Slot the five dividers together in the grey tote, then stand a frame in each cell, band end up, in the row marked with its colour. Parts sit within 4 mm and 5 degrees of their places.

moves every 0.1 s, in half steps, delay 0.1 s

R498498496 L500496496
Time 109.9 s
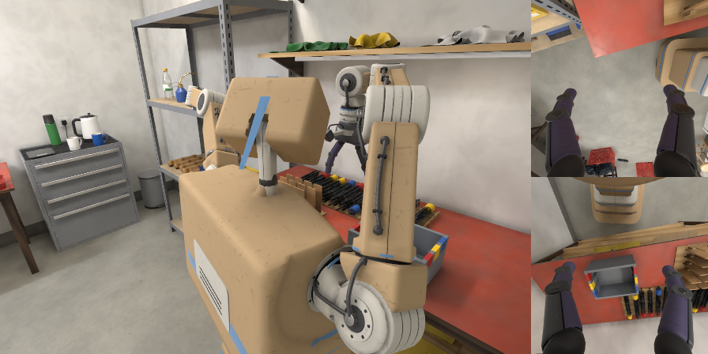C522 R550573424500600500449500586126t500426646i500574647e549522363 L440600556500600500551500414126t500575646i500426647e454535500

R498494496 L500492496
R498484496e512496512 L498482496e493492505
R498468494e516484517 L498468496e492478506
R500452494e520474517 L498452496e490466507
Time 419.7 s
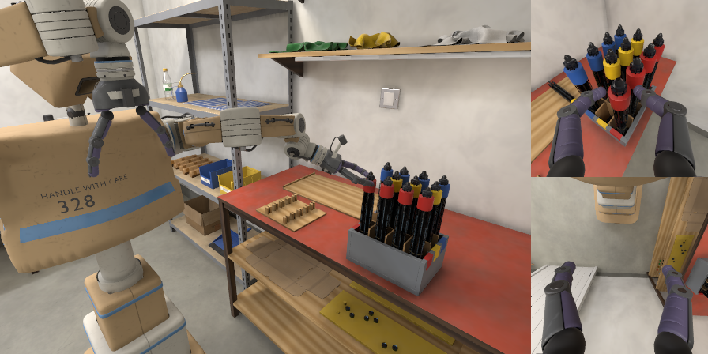C522 R436542384500600500573500568126t500426646i500574647e379495370 L573587452588543482479500402040t500529646i500472646e483537420

L457460512500498500500
L454458515499498503500
L450462525499492509500
L445468540499486513500
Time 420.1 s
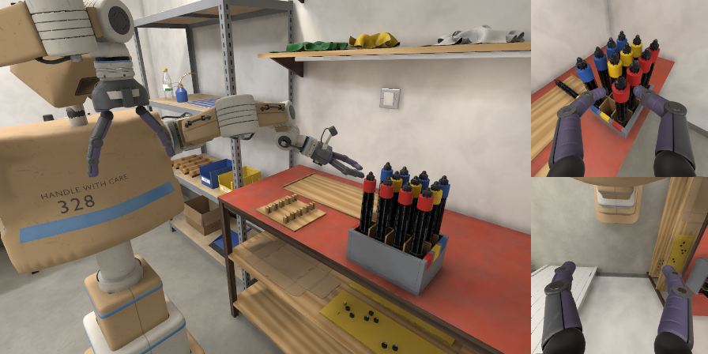C522 R436542384500600500573500568126t500426646i500574647e379495370 L565580455588544483481500402040t500529646i500472646e482530420

L443484561497476523500
L443498581492466534500
L444510598487458542500e503462527
L444516608485454546500e516462543
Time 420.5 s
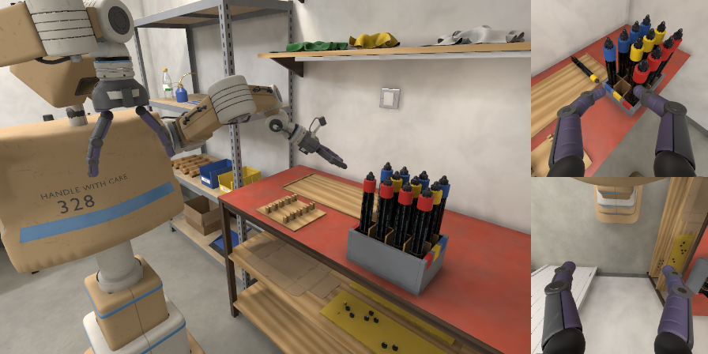C522 R436542384500600500573500568126t500426646i500574647e379495370 L554578469581559497500495400040t500529646i500472646e479521423

L443522617481454547500
L447528616476456547500
L454542613470460547500
L463558609467464544500e560480637
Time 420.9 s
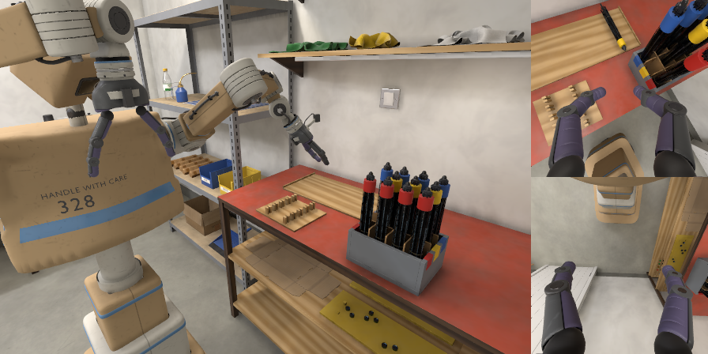C522 R436542384500600500573500568126t500426646i500574647e379495370 L543585492556582508534486407040t500529646i500472646e485513436

L479580589464472537500e554494649
L490602569463478531500e552522649
L502616545466484523500e548554629
L510622524472488516500e540572611
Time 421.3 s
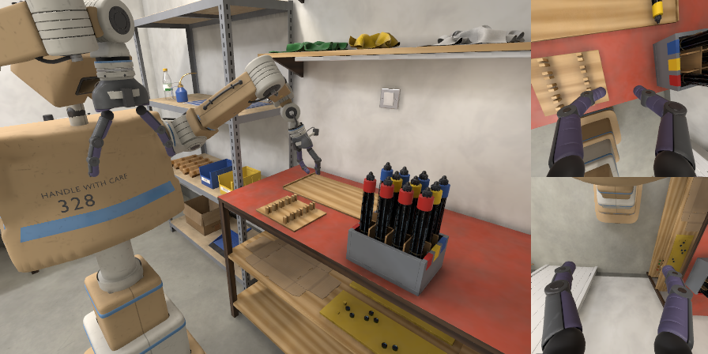C522 R436542384500600500573500568126t500426646i500574647e379494370 L540604509532594493555476420040t500529646i500472646e498512465

L514624507475492508500
L514622498480492504500
L512602493486494502500
L511580491491496499500
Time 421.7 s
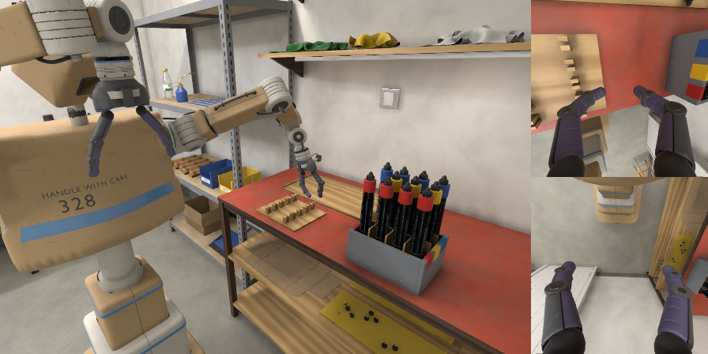C522 R436542384500600500573500568126t500426646i500574647e379495370 L543629510526594479562467429040t500529646i500472646e505528485

L506544493495498498500
hold
hold
hold
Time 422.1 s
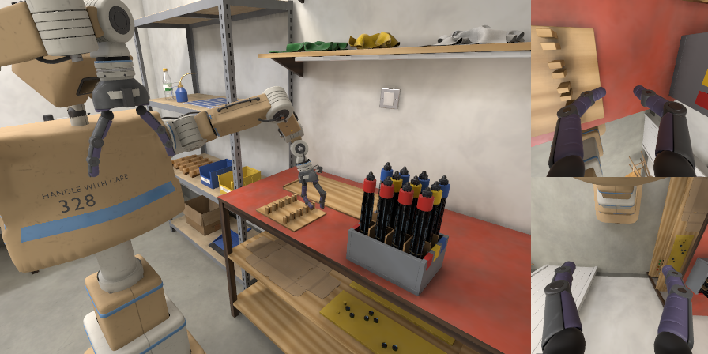C522 R436542384500600500573500568126t500426646i500574647e378494370 L545638509527593476563464431040t500529646i500472646e506536491

hold
hold
L497498499
hold
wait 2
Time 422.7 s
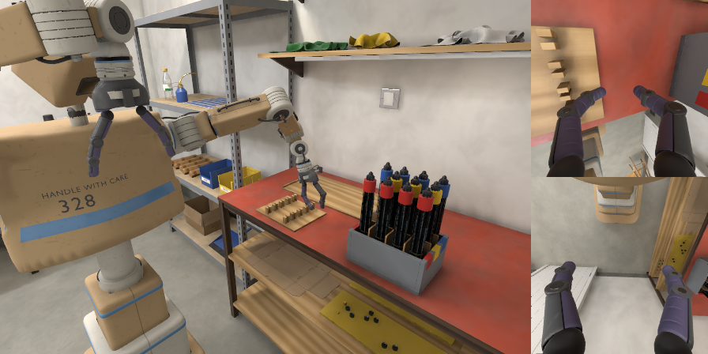C522 R436542384500600500573500568126t500426646i500574647e379495370 L545638509527593476563464431040t500529646i500472646e506536490

B502501500
B507505500
B515512500
B523518499
B531524499
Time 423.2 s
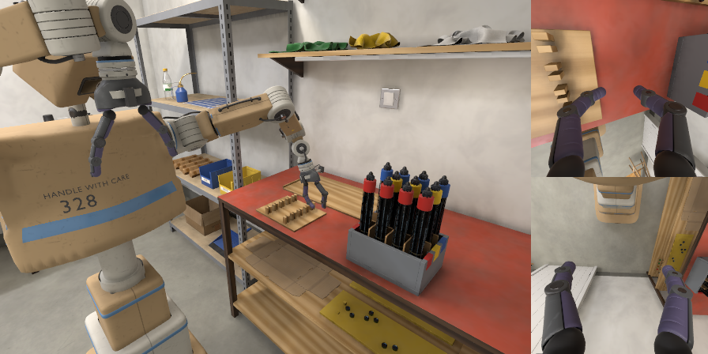C522 R438542383500600500573500568126t500426646i500574647e382495369 L547638508527593476563464431040t500529646i500472646e509536490

B537528499
B543533500
B545535500
B548537499
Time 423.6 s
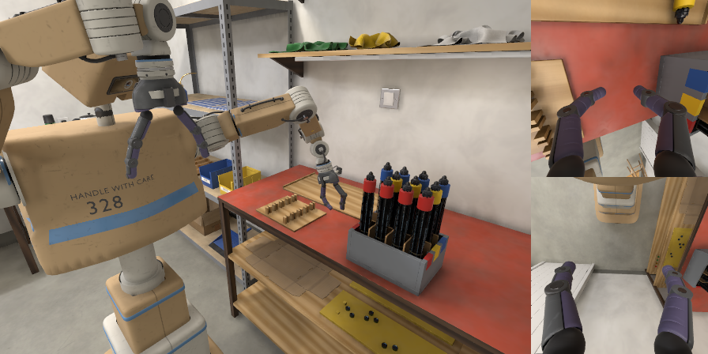C522 R457543380500600500573500568126t500426646i500574647e400495366 L566638505527593476563464431040t500529646i500472646e527536487

B548536499
B547536499
B544534499
B540531499
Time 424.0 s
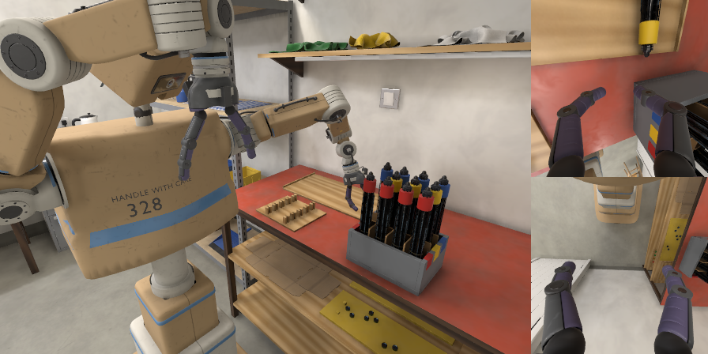C522 R481542376500600500573500568126t500426646i500574647e424495362 L590638500527593476562464430040t500529646i500472646e552536482

B534526500
B528522500
B520516500
B512509499
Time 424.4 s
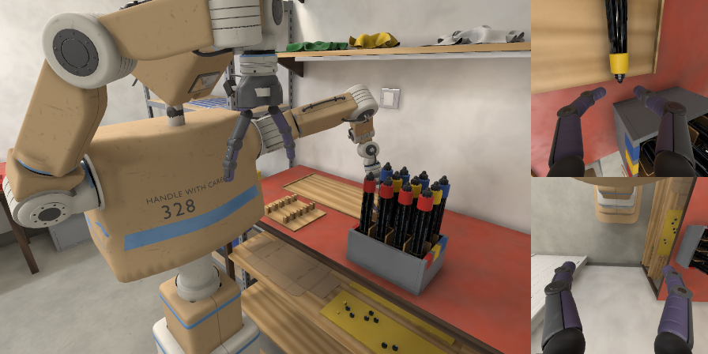C522 R499542373500600500573500568126t500426646i500574647e441494360 L609638497527593476562464430040t500529646i500472646e570535479

hold
hold
hold
hold
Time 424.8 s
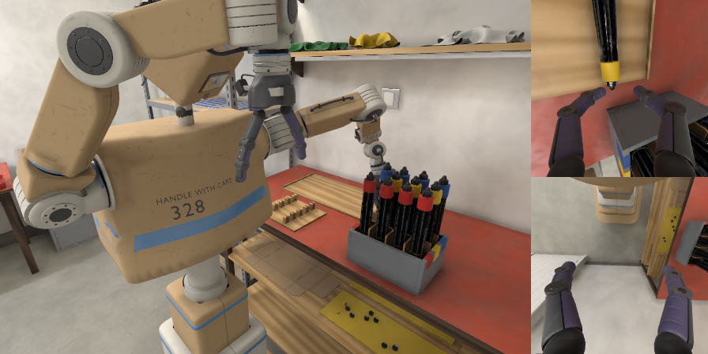C522 R503542372500600500573500568126t500426646i500574647e445494359 L612638496527593476562464430040t500529646i500472646e574535478

hold
hold
hold
hold
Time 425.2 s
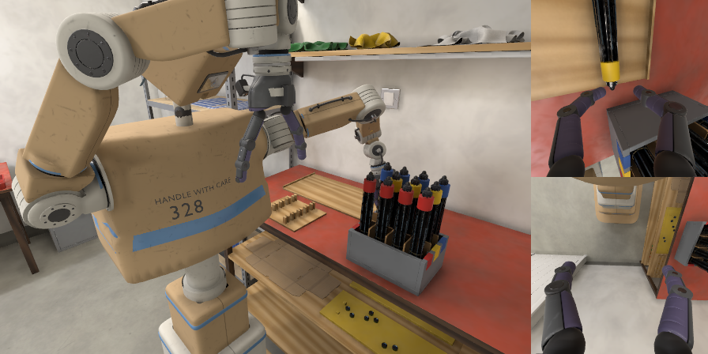C522 R503542372500600500573500568126t500426646i500574647e446495359 L613638496526593476562464430040t500529646i500472646e574536478

L492504512
L488514523
L492524517
L501530502
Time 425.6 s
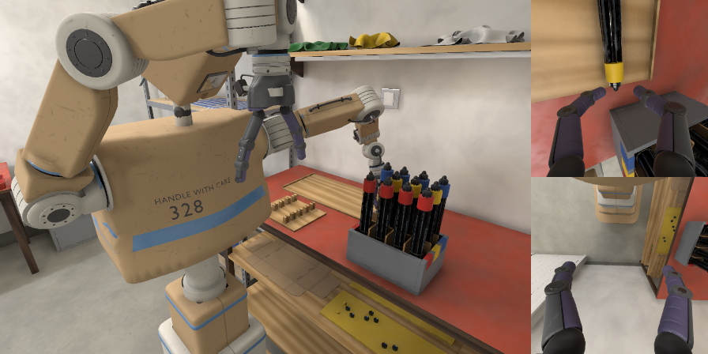C522 R503542372500600500573500568126t500426646i500574647e445494359 L612640499526593476562464430040t500529646i500472646e573537481

L505536491
L506536489
L505532491
L505526491
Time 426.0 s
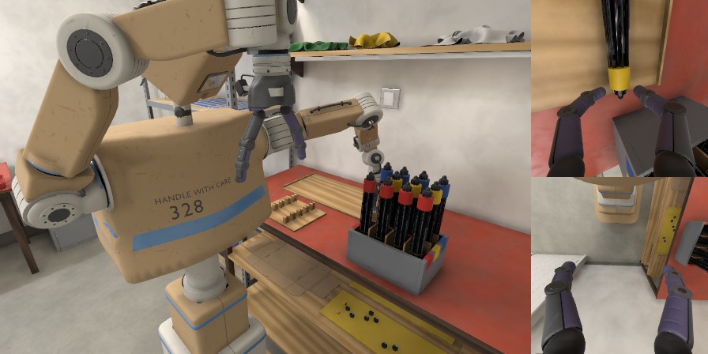C522 R503542372500600500573500568126t500426646i500574647e446495359 L613647498526593476562464430040t500529646i500472646e574542482

L502514495
hold
hold
Lt500495500i500504500
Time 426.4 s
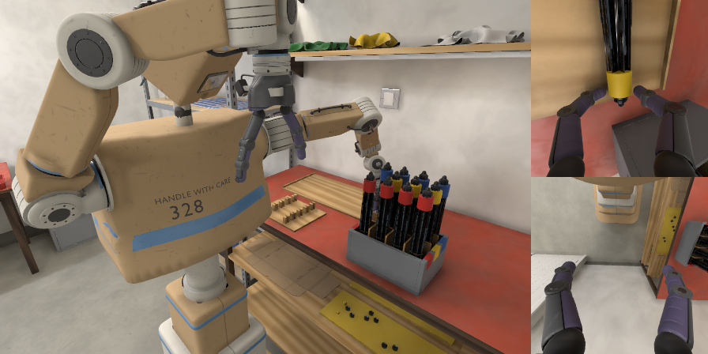C522 R503542372500600500573500568126t500426646i500574647e445494359 L614652497527593476562464430040t500529646i500472646e574545483

L496498500
L496500500t500495500i500504500
Lt500495500i500504500
Lt500499500i500504500
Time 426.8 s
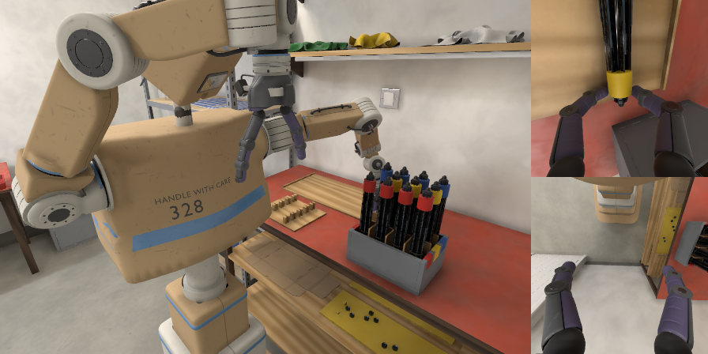C522 R503542372500600500573500568126t500426646i500574647e446495359 L614652497527593476562464430032t500525646i500476646e574545483

Li500504501
L497494499t500494498i500507498
L497492499t500482494i500521492
L497492499503500501500t500473488i500534482
L497490499503500503500t500472487i500538479
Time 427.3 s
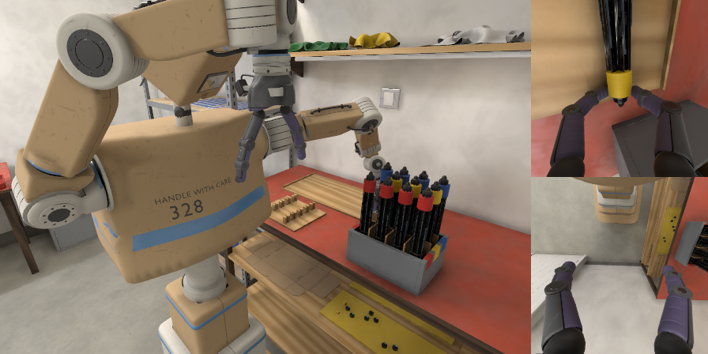C522 R503542372500600500573500568126t500426646i500574647e446495359 L614652497527593476562464430027t500522646i500478647e574545483

L497486499507500506500t500472487i500539479
L499482498509502507500
L498478496513500510500
L498474496514500513500
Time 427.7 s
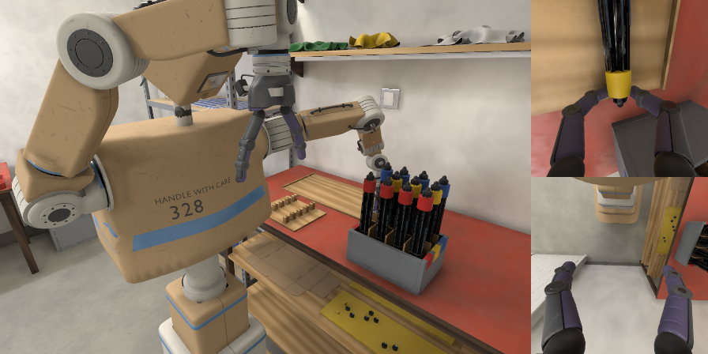C522 R503542372500600500573500568126t500426646i500574647e445494359 L614650497523595480563470429025t500521645i500479646e575543479

L500472496515500515500
L501472497517500515500
L499470498516500513500
L498464496517500510500
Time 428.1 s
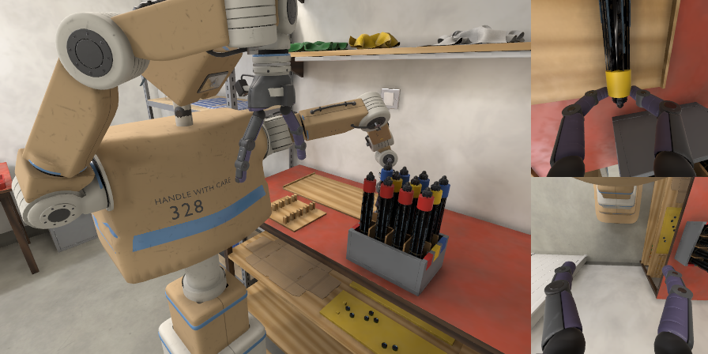C522 R503542372500600500573500568126t500426646i500574647e445494359 L614646496514599490566484426025t500521645i500479646e576540471

L498452496517500508500
L496438495518500506500
L493420494517500499500
L492406492517500493500e478438442
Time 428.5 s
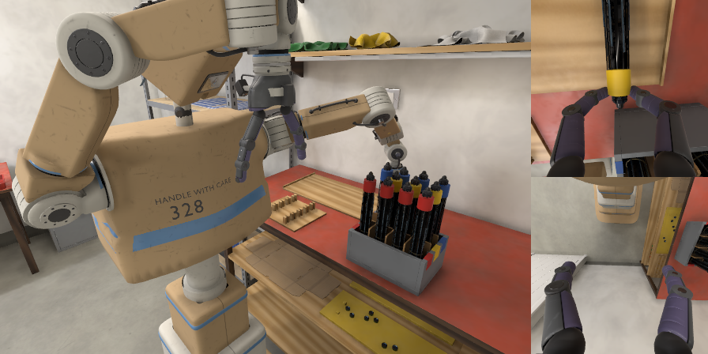C522 R503542372500600500573500568126t500426646i500574647e445494359 L614637496507600502566497425025t500521645i500479646e575534462

L490392491516500487500e468428440
L488384492515500485500
L485380491517500484500
L485384489517500484500
